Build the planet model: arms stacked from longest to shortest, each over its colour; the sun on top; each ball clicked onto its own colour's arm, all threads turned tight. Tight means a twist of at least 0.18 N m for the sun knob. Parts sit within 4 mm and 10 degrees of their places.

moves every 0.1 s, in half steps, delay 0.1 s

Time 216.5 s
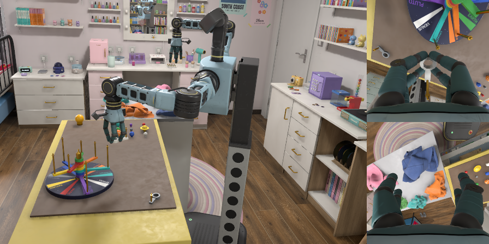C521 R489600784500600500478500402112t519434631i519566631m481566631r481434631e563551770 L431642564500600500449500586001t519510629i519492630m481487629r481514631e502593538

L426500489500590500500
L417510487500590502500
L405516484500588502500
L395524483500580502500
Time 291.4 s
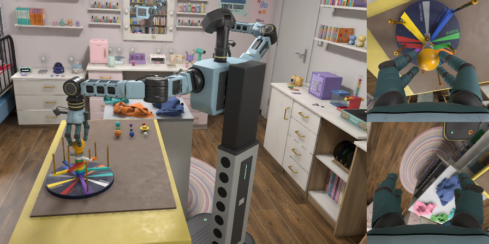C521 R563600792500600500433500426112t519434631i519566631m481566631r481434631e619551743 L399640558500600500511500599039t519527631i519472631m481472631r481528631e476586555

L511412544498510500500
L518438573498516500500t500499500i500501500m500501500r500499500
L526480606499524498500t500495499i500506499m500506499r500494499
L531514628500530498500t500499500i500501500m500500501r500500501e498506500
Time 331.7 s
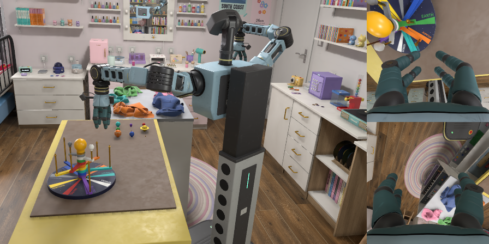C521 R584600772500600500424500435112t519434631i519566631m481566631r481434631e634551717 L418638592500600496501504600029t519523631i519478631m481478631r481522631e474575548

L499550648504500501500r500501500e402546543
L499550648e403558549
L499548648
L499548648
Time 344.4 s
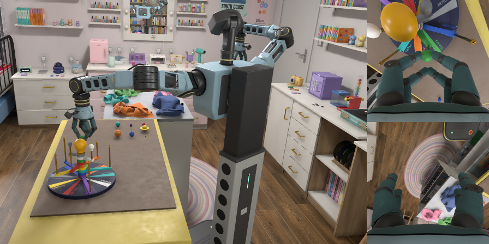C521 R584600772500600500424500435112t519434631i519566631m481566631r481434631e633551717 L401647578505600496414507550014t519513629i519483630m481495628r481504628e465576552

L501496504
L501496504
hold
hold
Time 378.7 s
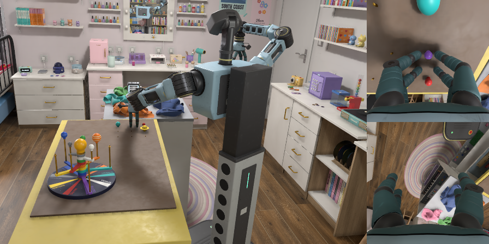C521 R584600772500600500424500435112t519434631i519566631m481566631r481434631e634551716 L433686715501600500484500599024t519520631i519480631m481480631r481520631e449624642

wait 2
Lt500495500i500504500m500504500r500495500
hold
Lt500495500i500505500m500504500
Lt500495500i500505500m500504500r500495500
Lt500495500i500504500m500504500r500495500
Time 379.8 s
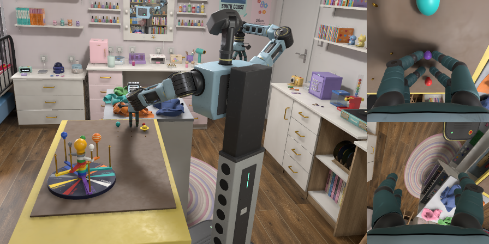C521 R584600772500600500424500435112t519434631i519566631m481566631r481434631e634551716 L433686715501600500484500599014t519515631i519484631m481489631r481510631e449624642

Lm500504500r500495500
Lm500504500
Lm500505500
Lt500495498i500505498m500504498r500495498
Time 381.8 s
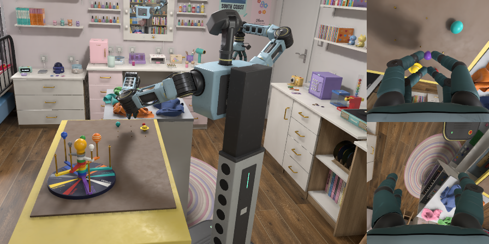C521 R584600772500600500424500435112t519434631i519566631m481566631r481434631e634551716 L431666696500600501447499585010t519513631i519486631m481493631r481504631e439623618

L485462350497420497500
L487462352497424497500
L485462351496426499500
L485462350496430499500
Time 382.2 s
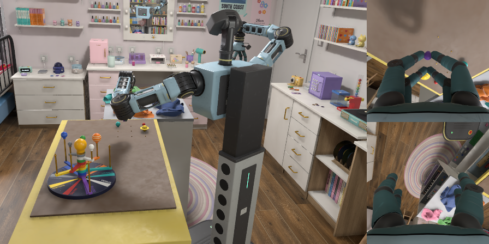C521 R584600772500600500424500435112t519434631i519566631m481566631r481434631e634551716 L428659669500600502414499551010t519513631i519486631m481493631r481504631e438617592

L485462350497434497500
L487460352497438497500
L487458352499440498500
L486458354498442500500e604302407
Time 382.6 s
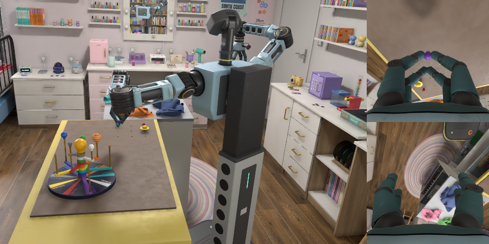C521 R584600772500600500424500435112t519434631i519566631m481566631r481434631e634551716 L425653642500600501401500513010t519513631i519486631m481493631r481504631e446590567

L485458351498446500500
L485458351499448498500
L483460349499452498500
L483460351498456500500
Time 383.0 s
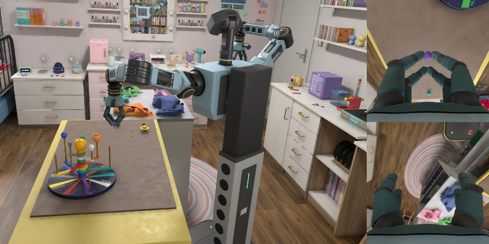C521 R584600772500600500424500435112t519434631i519566631m481566631r481434631e634551717 L422645616500600501402500481010t519513631i519486631m481493631r481504631e466566556

L483460351498458500500
L483462349498462500500
L484466347500466500500
L484476347498470500500e561500481
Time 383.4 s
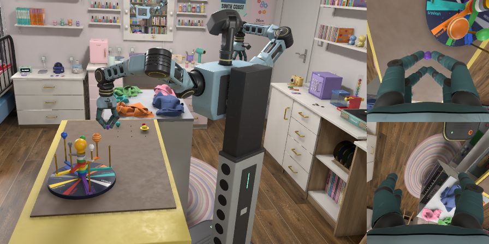C521 R584600772500600500424500435112t519434631i519566631m481566631r481434631e634551717 L419639589500600501409500458010t519513631i519486631m481493631r481504631e483560552

L484488345498472500500
L484502345498474500500
L484512345498478500500
L485518350498482501500
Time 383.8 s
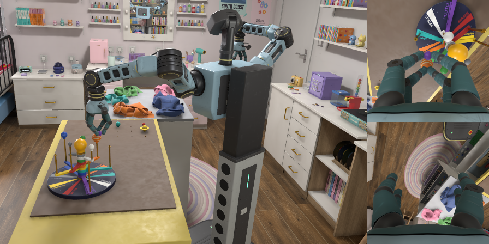C521 R584600772500600500424500435112t519434631i519566631m481566631r481434631e634551717 L416637562501600502417501444010t519513631i519486631m481493631r481504631e489562549

L486522354496486501500
L488522377496490501500
L492520409
L496514443
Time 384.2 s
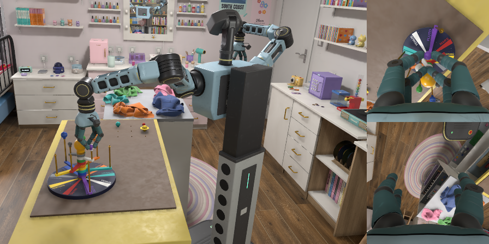C521 R584600772500600500424500435112t519434631i519566631m481566631r481434631e634551717 L414641538501600502422501437010t519513631i519486631m481493631r481504631e487566547

L497508470498498501500
hold
L499500498
hold
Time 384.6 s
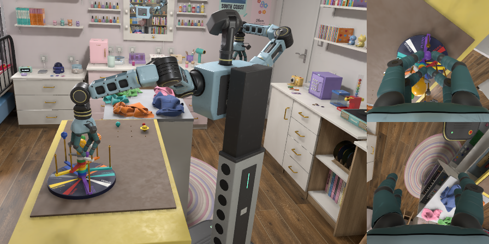C521 R584600772500600500424500435112t519434631i519566631m481566631r481434631e634551717 L413642532500600501423501436010t519513631i519486631m481493631r481504631e486567547

hold
hold
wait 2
Lt500494498i500512494
hold
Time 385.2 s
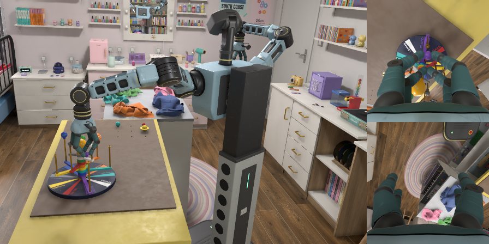C521 R584600772500600500424500435112t519434631i519566631m481566631r481434631e634551717 L413642532500600501423500436010t519513631i519486631m481493631r481504631e486567547

hold
hold
hold
L503498505
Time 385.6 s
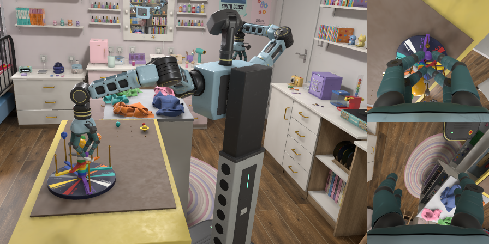C521 R584600772500600500424500435112t519434631i519566631m481566631r481434631e634551717 L413642532500600501423500436010t519513631i519487630m481493631r481504631e486567547

hold
hold
hold
L504506499498500500500
L510512494t500493497i500511496
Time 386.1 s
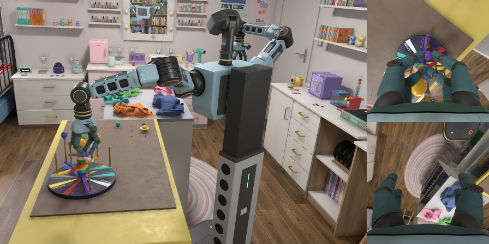C521 R584600772500600500424500435112t519434631i519566631m481566631r481434631e634551717 L413642532500600501423500436010t519513631i519487630m481493631r481504631e486567547

L512514495e504514493
L509514496
L504514501
L501514502
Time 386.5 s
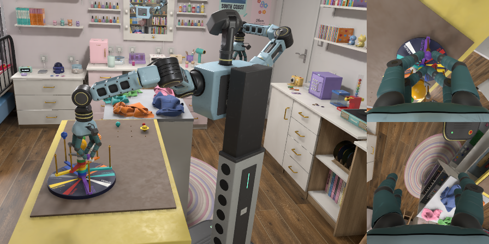C521 R584600772500600500424500435112t519434631i519566631m481566631r481434631e634551717 L415644530500600500423500436010t519513631i519487630m481493631r481504631e487568546

hold
hold
hold
hold
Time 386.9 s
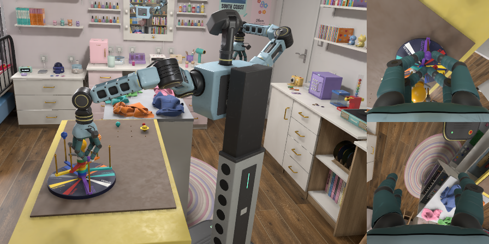C521 R584600772500600500424500435112t519434631i519566631m481566631r481434631e634551717 L415646530500600500423500436010t519513631i519487630m481493631r481504631e487568546

L500504502506500491500t500485494i500523489m500522488r500478487
L498508501513500483500t500474486i500536476m500535474r500465472
L498514501510500484500t500468480i500543465m500542462r500458460
L499518504506500491500
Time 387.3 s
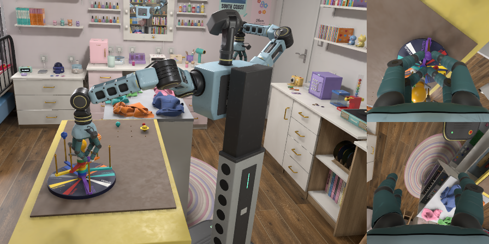C521 R584600772500600500424500435112t519434631i519566631m481566631r481434631e634551717 L415647530506600505423508436007t519512630i519488630m481494630r481504631e482571546

L501520504i500543464m500541462r500459460
L501526504
L501528504
L499526504
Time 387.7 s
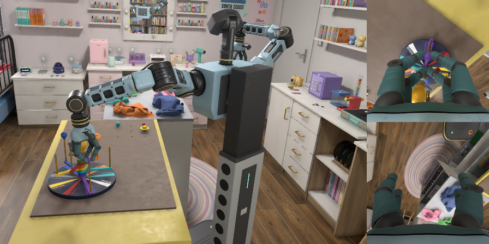C521 R585600773500600500424500435112t519434631i519566631m481566631r481434631e634551717 L415648530508600505423510436006t519510629i519488630m481494630r481503630e481572546

hold
Lt499478485i500532472m500542461r500458459
L500488506
L505476505t500503504i500495505m500502501r500501501
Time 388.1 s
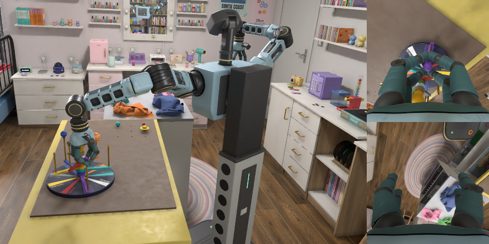C521 R583600772500600500424500435112t519434631i519566631m481566631r481434631e634551717 L414652530509599506423511437000t519505628i519497627m481494630r481503630e481572546

Lt500502504i500496505
Lt500500502i500498503
Lt500496500i500502501
Lt500489494i500515492m500519490r500482490
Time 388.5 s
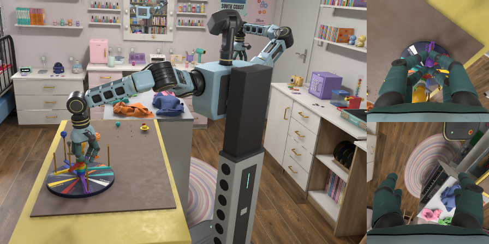C521 R584600772500600500424500435112t519434631i519566631m481566631r481434631e634551717 L415649530508599506423510437000t519508631i519493631m481493632r481506632e481571546

Lt500493496i500511494m500514492r500486492
Lt500503499i500500498m500501497r500498497
Lt500511500i500489500m500489499r500510499
Lt500512501i500487501m500487500r500513500
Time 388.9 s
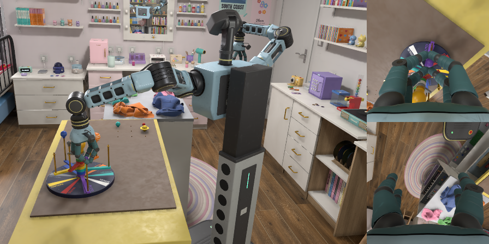C521 R584600772500600500424500435112t519434631i519566631m481566631r481434631e634551717 L415649530508599506423510437000t519508630i519494630m481493631r481506631e481571546

hold
hold
hold
hold
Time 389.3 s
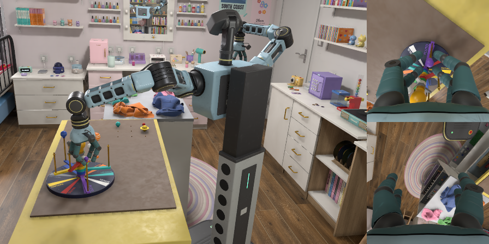C521 R584600772500600500424500435112t519434631i519566631m481566631r481434631e634551717 L415649530508599506423510437021t519519631i519482631m481481631r481518631e481571546

hold
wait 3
L501484504
L501462504
L502430507500502500500
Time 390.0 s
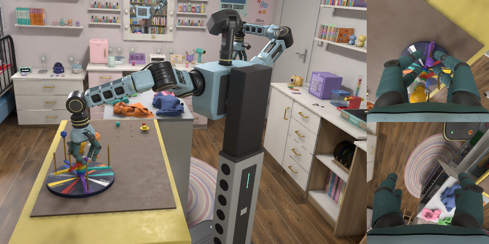C521 R584600772500600500424500435112t519434631i519566631m481566631r481434631e634551717 L415646530508599506423510437021t519519631i519481631m481481631r481519631e482570547

L503402513500504500500
L505400538500514502500
L507416570501528502500i500499500
L510446606503544503500
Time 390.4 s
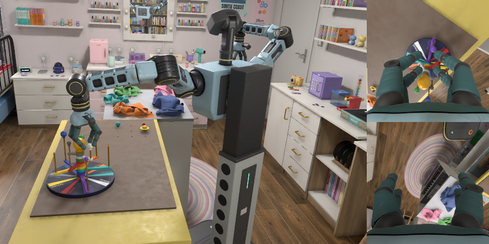C521 R584600772500600500424500435112t519434631i519566631m481566631r481434631e634551717 L415630535508600505419509443021t519519631i519481631m481481631r481519631e486564548

L511470633503554503500e523490500
L513488650505558505500
L515498657505560505500t500501500m500499500r500501500
L517506657505558503500e497524489
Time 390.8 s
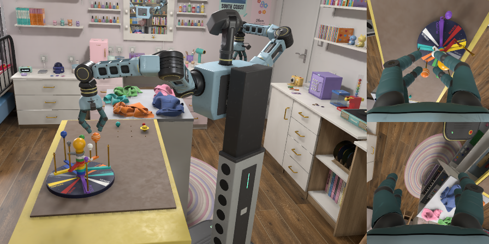C521 R584600772500600500424500435112t519434631i519566631m481566631r481434631e634551717 L418626559506600504404507473022t519519631i519481631m481481631r481519631e489561549

L519510658505556503500e481534487
L519520658503554503500e465534491
L520528656503550503500
L520538654503548503500
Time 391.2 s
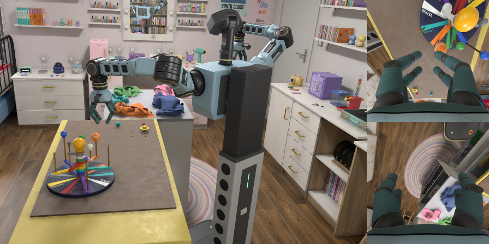C521 R584600772500600500424500435112t519434631i519566631m481566631r481434631e634551717 L421629585506600503400506505023t519520631i519481631m481480631r481520631e484566548

L521544652503544503500
L523546652503542503500
L525548653503540503500t500501500i500499500r500501500
L525548651503538503500
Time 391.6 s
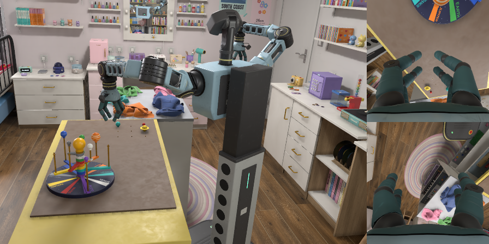C521 R584600772500600500424500435112t519434631i519566631m481566631r481434631e634551717 L425637611505600502405504531023t519520631i519480631m481480631r481520631e469570552

L527548652503538503500
L527548652503534503500
L529548652501532502500m500499500
L531548653501530502500
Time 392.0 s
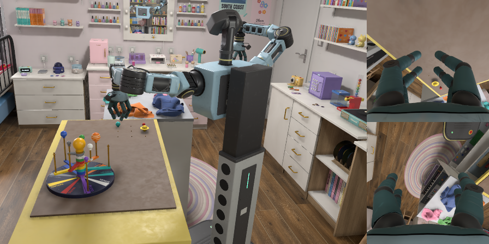C521 R584600772500600500424500435112t519434631i519566631m481566631r481434631e634551716 L429645636504600501414502550025t519521631i519480631m481480631r481521631e449587564

L531548653501528502500e424644619
L533548653503526503500e448628631
L533546653501524504500i500499500e465600638
L535546652501522502500e482584640
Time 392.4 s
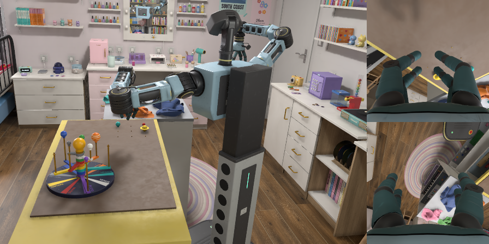C521 R584600772500600500424500435112t519434631i519566631m481566631r481434631e634551716 L435653662503600501423502564025t519521631i519480631m481479631r481521631e437611588

L536548650501520502500
L538548650501518502500
L538548648501516504500
L538548648501514504500
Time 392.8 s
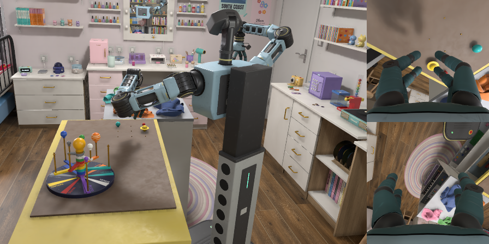C521 R584600772500600500424500435112t519434631i519566631m481566631r481434631e634551716 L441661687503600500430502572026t519521631i519479631m481479631r481521631e438622614

L538548648501514504500
L538550642501510504500
L536552633501508504500
L530546607
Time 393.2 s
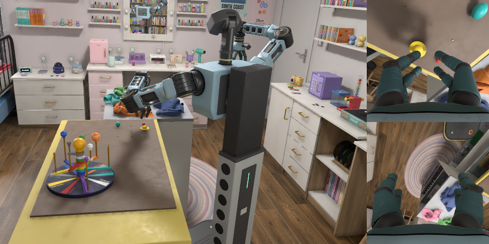C521 R584600772500600500424500435112t519434631i519566631m481566631r481434631e634551716 L447670711501600499435502576026t519521631i519479631m481479631r481521631e446623637

L521538578503504503500
L513526547
L506518526
L502508515
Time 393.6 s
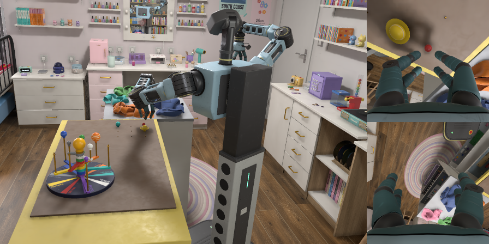C521 R584600772500600500424500435112t519434631i519566631m481566631r481434631e634551716 L450675721500600500437500577026t519521631i519479631m481479631r481521631e452623646

hold
hold
hold
hold
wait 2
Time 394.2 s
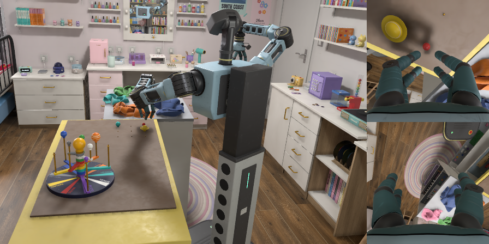C521 R584600772500600500424500435112t519434631i519566631m481566631r481434631e634551716 L450675722500600501437500577026t519521631i519479631m481479631r481521631e452623647

L499506504
hold
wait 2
L500514498498500500500
L501528496
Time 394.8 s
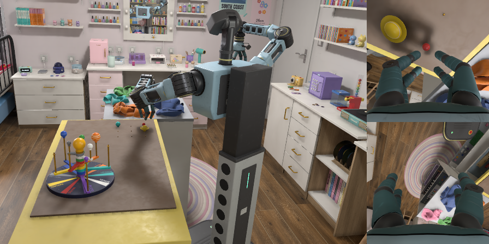C521 R584600772500600500424500435112t519434631i519566631m481566631r481434631e634551716 L450675722500600500437500577026t519521631i519479631m481479631r481521631e452623647

L499542496
L500548498
L500542500
L500532502
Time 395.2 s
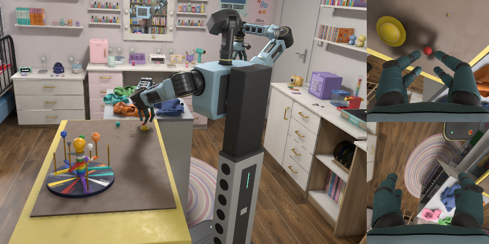C521 R584600772500600500424500435112t519434631i519566631m481566631r481434631e634551716 L450682721500600500437500577026t519521631i519479631m481479631r481521631e453625646

L500520502
L501512504
hold
hold
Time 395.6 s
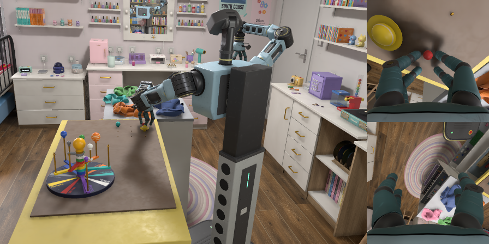C521 R584600772500600500424500435112t519434631i519566631m481566631r481434631e634551716 L450685721500600500437500577026t519521631i519479631m481479631r481521631e453626646

hold
hold
L500502502
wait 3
Lt500495500i500505500m500505500r500494500
hold
Lt500495500i500505500m500505500
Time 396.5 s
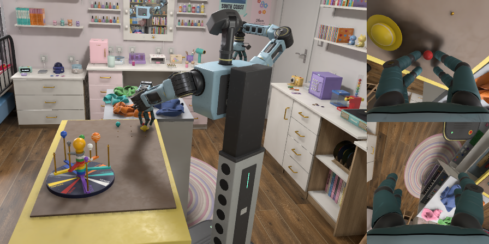C521 R584600772500600500424500435112t519434631i519566631m481566631r481434631e634551716 L450685721500600500437500577019t519517631i519482631m481482631r481517631e453626646

Lt500495500i500505500m500505500r500494500
Lt500494500i500505500m500505500r500494500
Lt500500499i500500499m500505500r500494500
Lt500501499i500500499m500505500r500494500
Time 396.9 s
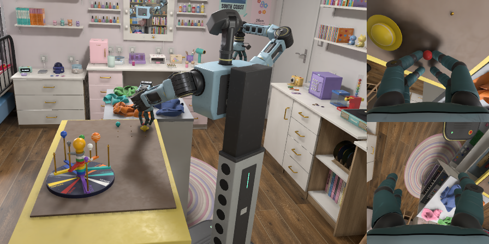C521 R584600772500600500424500435112t519434631i519566631m481566631r481434631e634551716 L450685721500600500437500577015t519515632i519483632m481488631r481511631e453626646

Lm500505500r500494500
Lm500505500r500495500
Lm500505500
Lt500497499i500504499m500504498r500496498
Lt500496499i500507498m500506497r500494497
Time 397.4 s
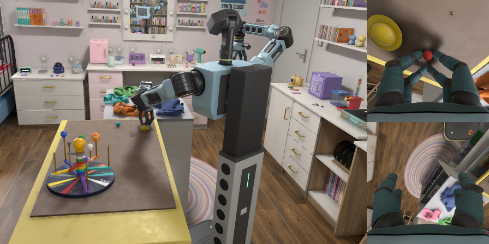C521 R584600772500600500424500435112t519434631i519566631m481566631r481434631e634551716 L450685721500600500437500577017t519516631i519483631m481492632r481506632e453626646

Li500505498m500504497r500495497
Li500505498r500495497
Lm500505498
Lt500496499i500505499r500495498
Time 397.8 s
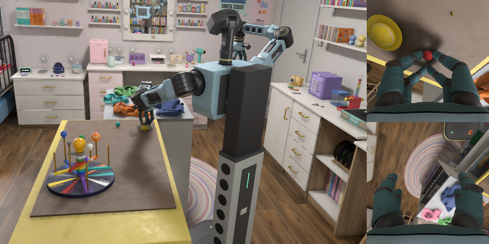C521 R584600772500600500424500435112t519434631i519566631m481566631r481434631e634551716 L450685721500600500437500577014t519515631i519484630m481492631r481505631e453626646

hold
Lr500494498
L500492502i500506498m500506498
L500472502i500507498
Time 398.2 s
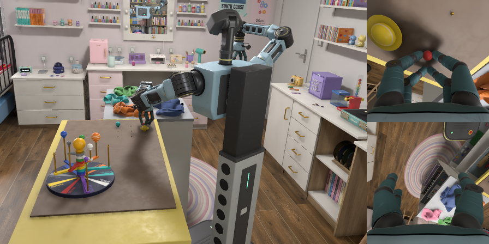C521 R584600772500600500424500435112t519434631i519566631m481566631r481434631e634551716 L450685721500600500437500577014t519514631i519484631m481493631r481505631e453626646

L491446494m500506497r500494497
L481422479t500496499m500507497r500493497
L463418451498498500500t500495498i500508497r500492496
L442430421498494500500t500494498i500509497m500508496r500491496
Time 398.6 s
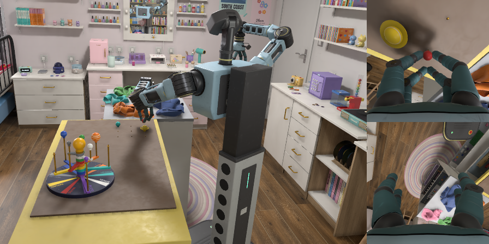C521 R584600772500600500424500435112t519434631i519566631m481566631r481434631e634551716 L448675718500600500437500577014t519514631i519484631m481493631r481505631e448623642

L425448398498490500500i500510496m500510495r500490495
L418460384498488500500t500493498i500511496m500511495r500489495e451494384
L420468378498484500500t500493497
L422470377498482500500i500511496
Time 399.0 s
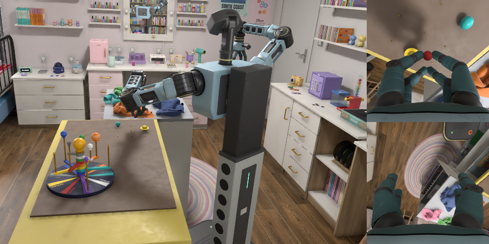C521 R584600772500600500424500435112t519434631i519566631m481566631r481434631e634551716 L436665700500600500432500573013t519514631i519485631m481493631r481505631e439621624

L425470373498480500500
L428470372498478500500
L430470370498474500500
L433470367498472500500
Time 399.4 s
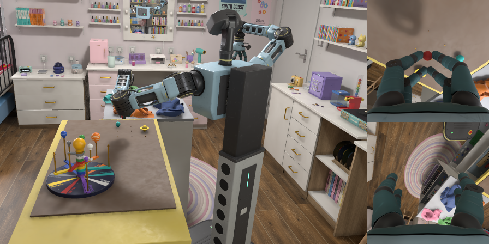C521 R584600772500600500424500435112t519434631i519566631m481566631r481434631e634551716 L422660678500600501424499564013t519514630i519485631m481493631r481505631e436616602

L437470366498470500500
L442468365498468500500
L444468364498466500500
L449468363498462500500
